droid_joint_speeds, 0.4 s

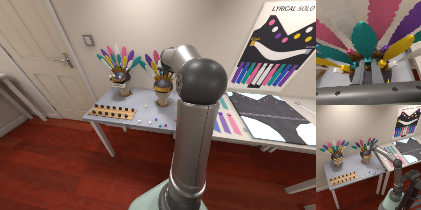R joints 33 13 12 90 -17 30 29, 629 -271 310, 65 -37 -66, -59 -80 -13, 12. Torso joints 330. Base. Head -27 40. Camera 8 111 611, 68 -35 -64, -45 -89 0

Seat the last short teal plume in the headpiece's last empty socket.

[-0.01, 0.01, -0.01, 0.02, -0.02, -0.03, 0.03, 1.00, 0.000, 0.000, 0.000, 0.000, 0.00, 0.00]
